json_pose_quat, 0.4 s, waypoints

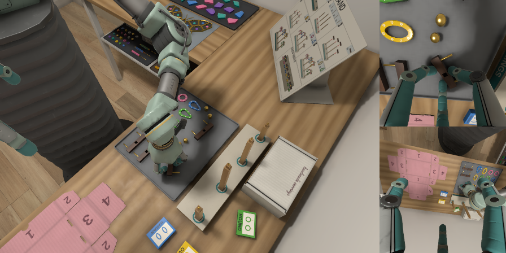R 452 23 436, 0 0 -100, 0 100 0, 142, tips 0 -82 147, 71 41 147, -71 41 147. L 462 250 19, 0 0 -100, 56 83 0, 27, tips 0 21 147, 18 -11 146, -19 -11 147. Base. Camera 742 191 690, -46 23 -86, 50 87 -3
{"right": {"position": [0.452, 0.023, 0.436], "rotation": [0.001, 0.000, -1.000, 0.001], "gripper": 0.142, "thumb": [0.000, -0.082, 0.147], "index": [0.071, 0.041, 0.147], "middle": [-0.071, 0.041, 0.147]}, "left": {"position": [0.462, 0.250, 0.019], "rotation": [0.001, -0.295, -0.956, 0.000], "gripper": 0.027, "thumb": [0.000, 0.021, 0.147], "index": [0.018, -0.011, 0.146], "middle": [-0.019, -0.011, 0.147]}, "base": [0.000, 0.000, 0.000]}

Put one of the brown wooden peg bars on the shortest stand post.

{"right": {"position": [0.453, 0.022, 0.436], "rotation": [0.000, 0.000, -1.000, 0.001]}, "left": {"gripper": 0.005, "thumb": [0.000, 0.009, 0.145], "index": [0.011, -0.005, 0.147], "middle": [-0.011, -0.005, 0.146]}, "base": [0.000, 0.000, 0.001]}
